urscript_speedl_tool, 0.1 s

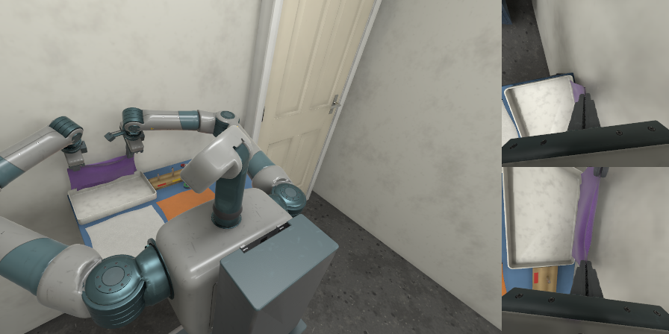R -440 664 937, -31 87 39, -54 -50 68, 3. L -598 665 812, -31 87 39, -54 -50 68, 2. Base. Camera 1620, 8 57 82, 99 -14 0

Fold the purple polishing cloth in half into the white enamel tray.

speedl(in_tool([0.006, -0.039, 0.039, 0.00, 0.00, 0.00]), a=5) # right
rq_move(252) # right
speedl(in_tool([0.007, -0.033, 0.035, 0.00, 0.00, 0.00]), a=5) # left
rq_move(255) # left
set_base([0.000, 0.000, 0.00])
